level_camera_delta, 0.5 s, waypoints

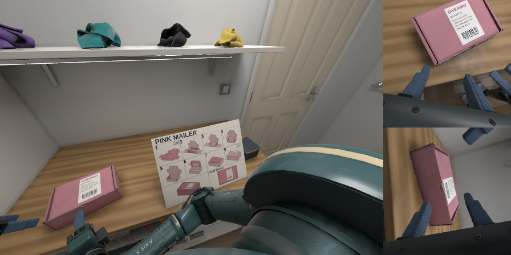R -339 477 164, -68 22 70, -12 -97 19, 60. L -480 421 147, 7 88 47, 99 0 -14, 60. Base. Head -37 34. Camera 585, 0 57 82, 100 0 0

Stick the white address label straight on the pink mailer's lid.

done
